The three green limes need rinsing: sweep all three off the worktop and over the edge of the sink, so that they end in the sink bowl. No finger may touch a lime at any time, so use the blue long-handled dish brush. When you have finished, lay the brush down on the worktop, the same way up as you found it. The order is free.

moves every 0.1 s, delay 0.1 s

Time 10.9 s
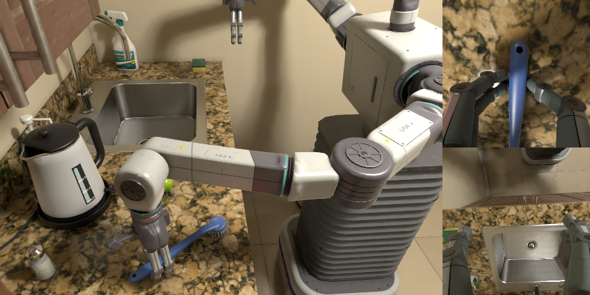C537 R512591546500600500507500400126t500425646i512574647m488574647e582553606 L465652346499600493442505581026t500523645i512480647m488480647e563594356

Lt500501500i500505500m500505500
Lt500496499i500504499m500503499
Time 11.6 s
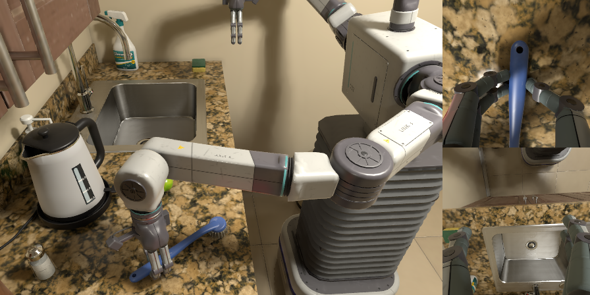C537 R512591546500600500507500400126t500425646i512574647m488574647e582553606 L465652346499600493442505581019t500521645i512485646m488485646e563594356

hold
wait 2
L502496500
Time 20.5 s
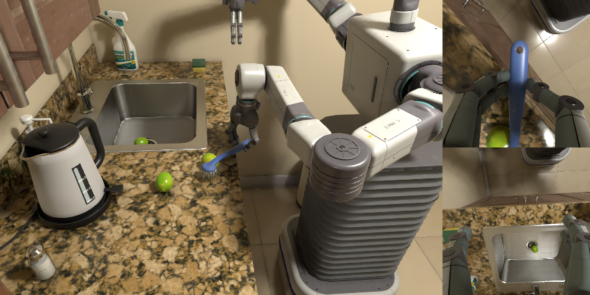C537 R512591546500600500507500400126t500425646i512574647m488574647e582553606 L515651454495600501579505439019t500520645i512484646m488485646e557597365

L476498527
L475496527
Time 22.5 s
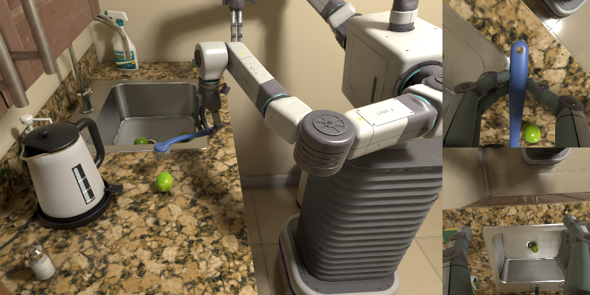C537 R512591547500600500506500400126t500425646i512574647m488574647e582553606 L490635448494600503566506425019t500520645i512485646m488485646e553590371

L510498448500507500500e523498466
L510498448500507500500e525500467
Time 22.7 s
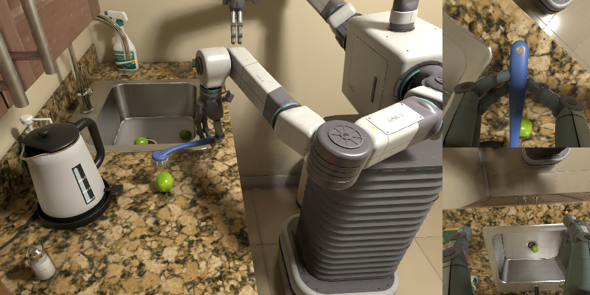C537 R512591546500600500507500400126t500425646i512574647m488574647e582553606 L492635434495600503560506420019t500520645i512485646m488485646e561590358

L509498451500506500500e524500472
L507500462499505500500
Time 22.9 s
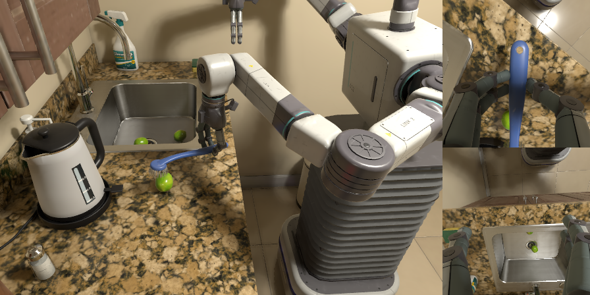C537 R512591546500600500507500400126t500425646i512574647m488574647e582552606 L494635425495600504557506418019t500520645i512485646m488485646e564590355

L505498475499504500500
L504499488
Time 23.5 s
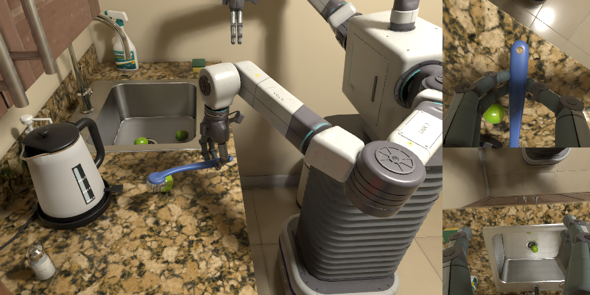C537 R512591546500600500507500400126t500425646i512574647m488574647e582552606 L496635413495600503552505415019t500520645i512485646m488485646e570590348

hold
hold
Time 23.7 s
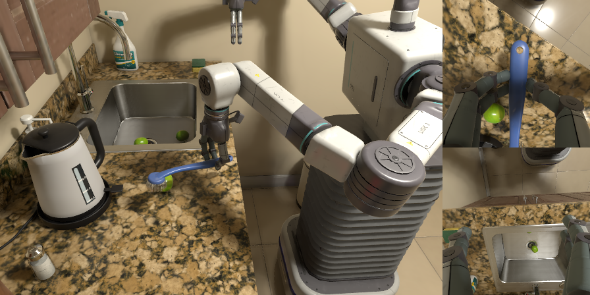C537 R512591546500600500507500400126t500425646i512574647m488574647e582552606 L496635413495600503552505415019t500520645i512485646m488485646e570590348

hold
hold
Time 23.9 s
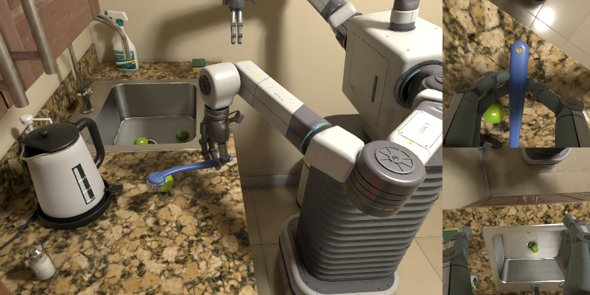C537 R512591546500600500507500400126t500425646i512574647m488574647e582552606 L496635413495600503552505415019t500520645i512485646m488485646e570590348

hold
hold
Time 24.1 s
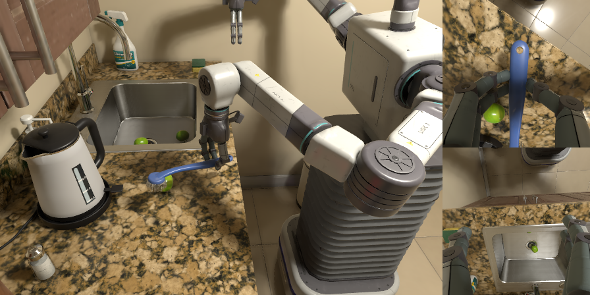C537 R512591546500600500507500400126t500425646i512574647m488574647e582552606 L496635413495600503552505415019t500520645i512485646m488485646e570590348

hold
hold
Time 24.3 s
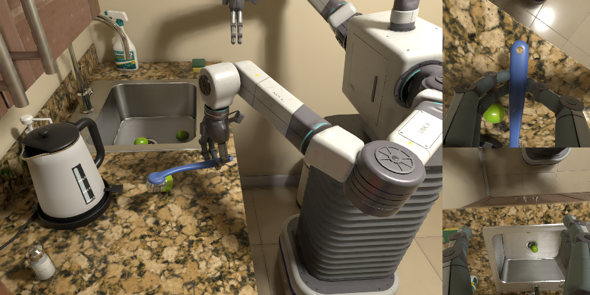C537 R512591546500600500507500400126t500425646i512574647m488574647e582552606 L496635413495600503552505415019t500520645i512485646m488485646e570590348

hold
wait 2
L501511501500500500500
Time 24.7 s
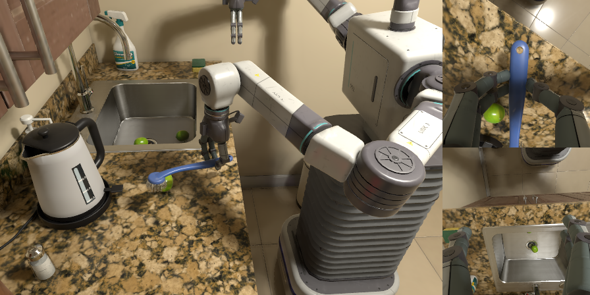C537 R512591546500600500507500400126t500425646i512574647m488574647e582552606 L496635413495600503552505415019t500520645i512485646m488485646e570590348

L501524501501500499500
L501529500
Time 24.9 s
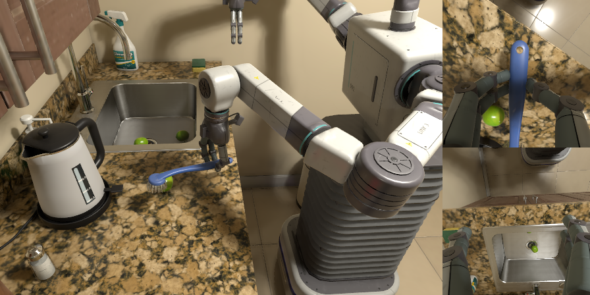C537 R512591546500600500507500400126t500425646i512574647m488574647e582552606 L496639414496600504552505415019t500520645i512485646m488485646e570591348

L501527499
L501522500
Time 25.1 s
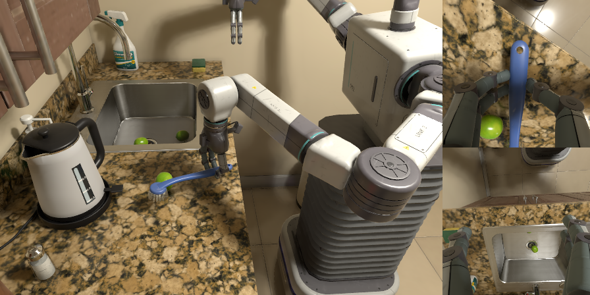C537 R512591546500600500507500400126t500425646i512574647m488574647e582552606 L496645414497600504552505415019t500520645i512485646m488485646e571594348

L501514502
L499506508
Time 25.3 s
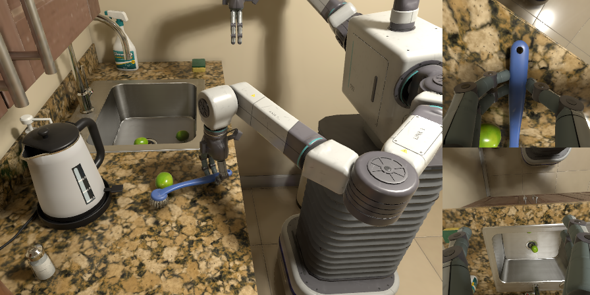C537 R512591546500600500507500400126t500425646i512574647m488574647e582552606 L496650414497600504552505415019t500520645i512485646m488485646e571596348

L497501515
L495498522e485498515
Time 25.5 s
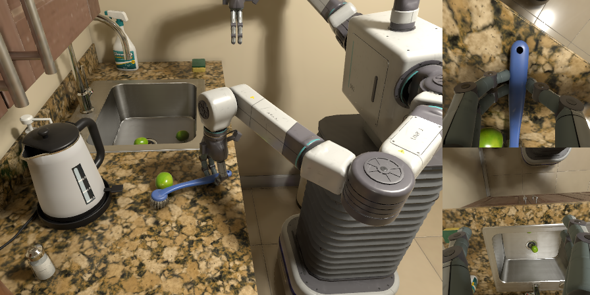C537 R512591546500600500507500400126t500425646i512574647m488574647e582552606 L495651416497600504552505415019t500520645i512485646m488485646e570597349

L495498527e483498518
L495498532e481500522
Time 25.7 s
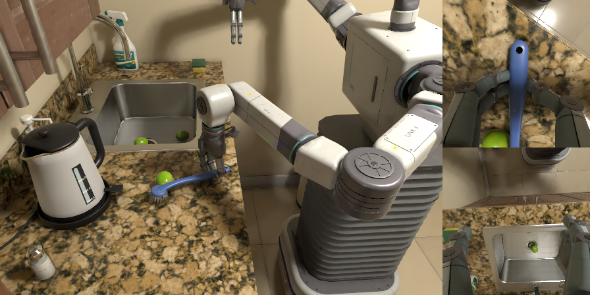C537 R512591546500600500507500400126t500425646i512574647m488574647e582552606 L494651421497600504552505415019t500520645i512484646m488485646e567596352

L496498534
L496496536
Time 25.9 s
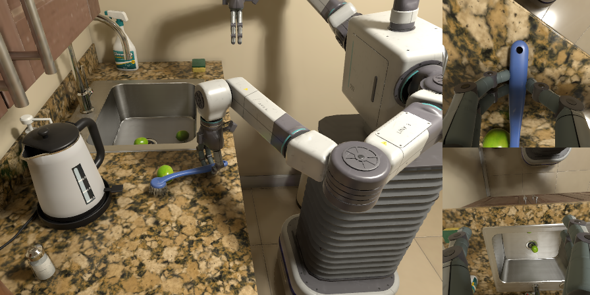C537 R512591546500600500507500400126t500425646i512574647m488574647e582552606 L492651429497600504552505415019t500520645i512484646m488485646e563596356

L496495537500501501500
L496495537
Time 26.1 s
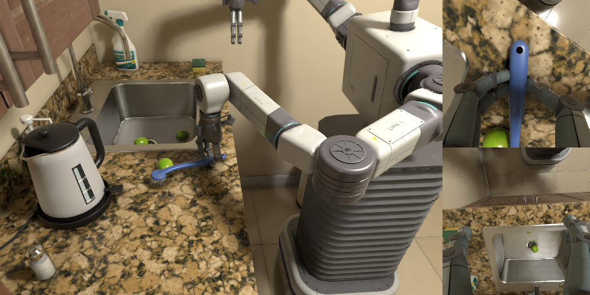C537 R512591546500600500507500400126t500425646i512574647m488574647e582552606 L491650437497600504552505415019t500520645i512484646m488485646e559597361

L495497537
L495498538e483498532
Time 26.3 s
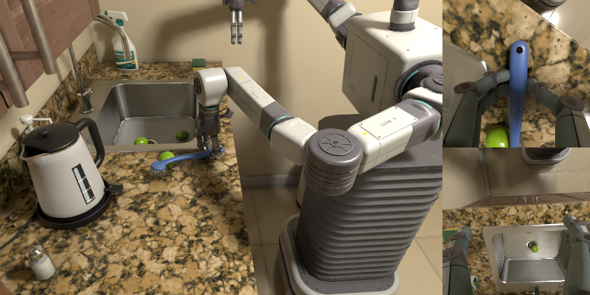C537 R512591546500600500507500400126t500425646i512574647m488574647e582552606 L490650445496600504551505414019t500520645i512484646m488485646e556597367

L495498537e485497532
L496498537e486499534
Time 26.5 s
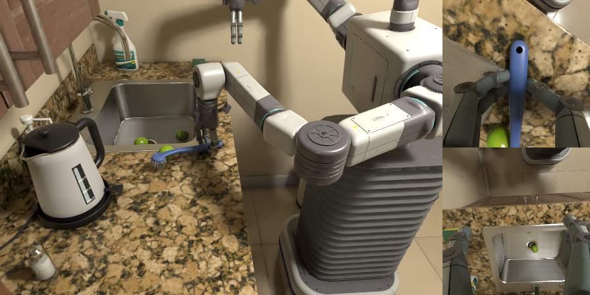C537 R512591547500600500507500400126t500425646i512574647m488574647e582552606 L488650454496600504551505414019t500520645i512484646m488485646e552597374

L496498536e488500534
L495498537e489499536
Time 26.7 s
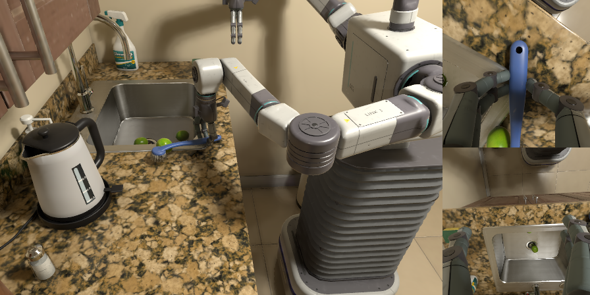C537 R512591547500600500507500400126t500425646i512574647m488574647e582552606 L487650462497600504551505414019t500520645i512484646m488485646e549596381

L495495534
L498482515500503501500
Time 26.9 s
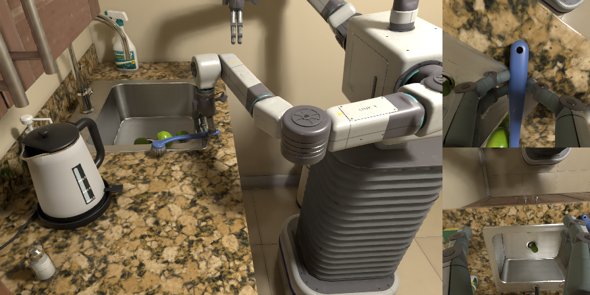C537 R512591547500600500507500400126t500425646i512574647m488574647e582552606 L486650470497600504551505414019t500520645i512484646m488485646e547596388

L502470492500507501500
L504469470501511500500
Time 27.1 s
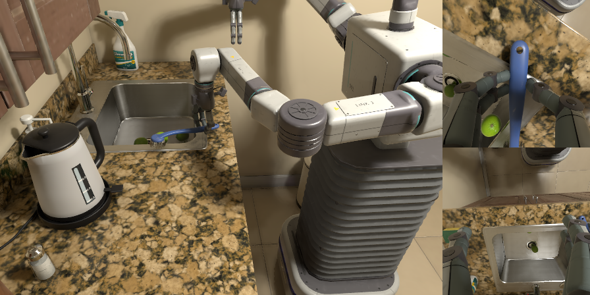C537 R512591547500600500506500400126t500425646i512574647m488574647e582552606 L485645472496600504549505413019t500520645i512484646m488485646e546595393

L505476457500514500500
L505485451500516500500e511494465
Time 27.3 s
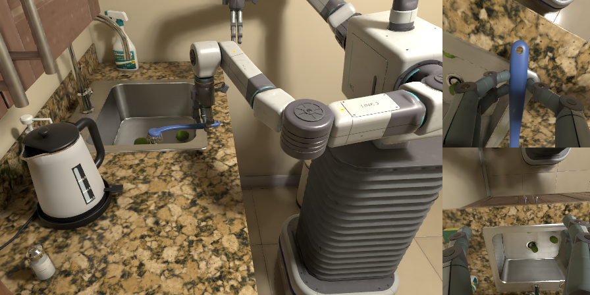C537 R512591547500600500507500400126t500425646i512574647m488574647e582552606 L486639465497600505540506409019t500520645i512484646m488485646e547592388

L506493452500517500500i500516494e513497465
L505497452500517500500e514499467
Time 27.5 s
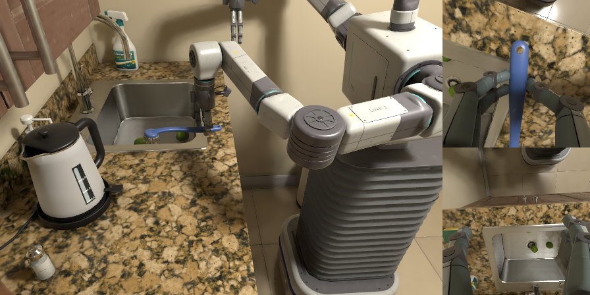C537 R512591546500600500507500400126t500425646i512574647m488574647e582552606 L487637454497600505529506404019t500520645i512484646m488485646e549591379

L505498456500516500500
L504498465500513500500
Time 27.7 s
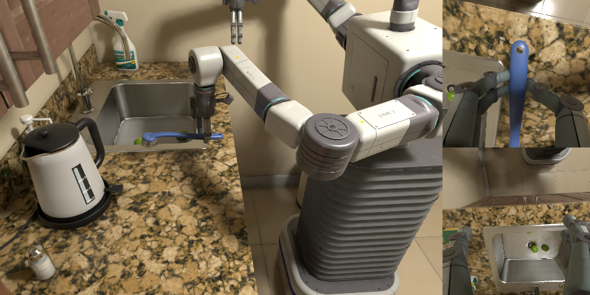C537 R512591547500600500506500400126t500425646i512574647m488574647e582553606 L488637442498600506514506401019t500520645i512484646m488485646e555591368

L504499476499509500500
L503499487
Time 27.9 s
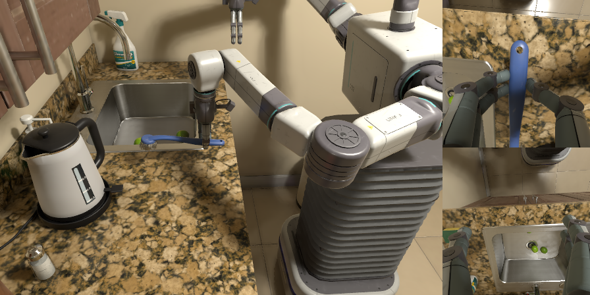C537 R512591546500600500506500400126t500425646i512574647m488574647e582553607 L489637438498600506508506400019t500520645i512484646m488485646e556591366

L501498496500501500500
hold
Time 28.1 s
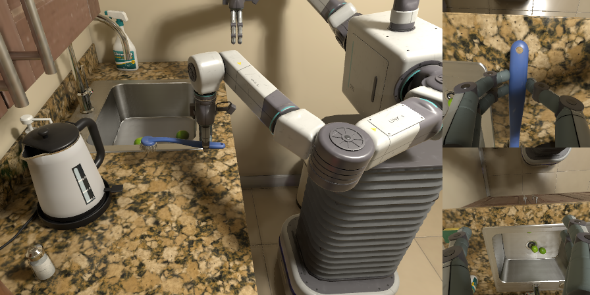C537 R512591546500600500507500400126t500425646i512574647m488574647e582552606 L489637436498600505505505400019t500520645i512484646m488485646e557591364

L501499500
hold
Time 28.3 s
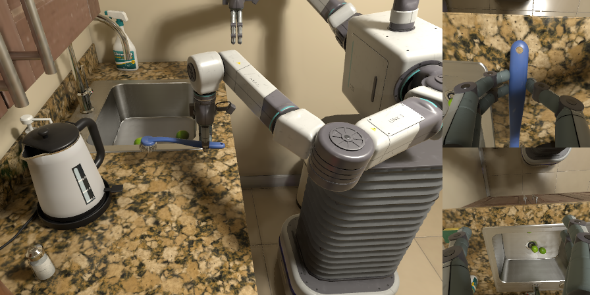C537 R512591546500600500507500400126t500425646i512574647m488574647e582552606 L489637436499600505505505400019t500520645i512484646m488485646e557591364

hold
hold
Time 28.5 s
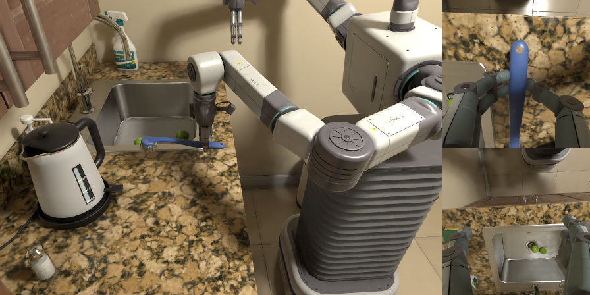C537 R512591546500600500507500400126t500425646i512574647m488574647e582552606 L489637436499600505505505400019t500520645i512484646m488485646e557591364

hold
L501506499500500497500
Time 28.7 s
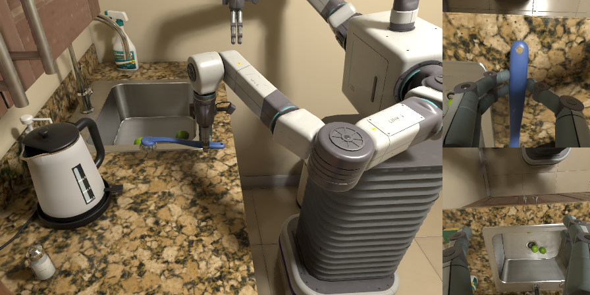C537 R512591546500600500507500400126t500425646i512574647m488574647e582552606 L489637436499600505505505400019t500520645i512484646m488485646e557591364

L501515499500500495500
L501525498500500496500
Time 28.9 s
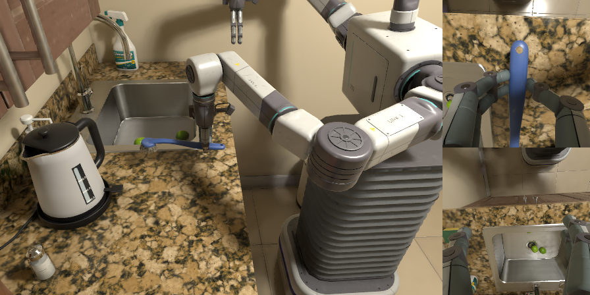C537 R512591546500600500507500400126t500425646i512574647m488574647e582552606 L489639436502600505506505400019t500520645i512484646m488485646e557591364

L500528498500500498500
L501524499
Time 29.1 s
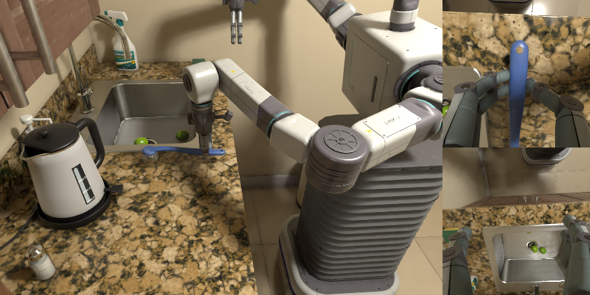C537 R512591547500600500507500400126t500425646i512574647m488574647e582552606 L489645435505600505506505400019t500520645i512484646m488485646e556594365

L502515500500500500500t500482493i500513496m500514495
L502507499t500494498i500504499m500505498
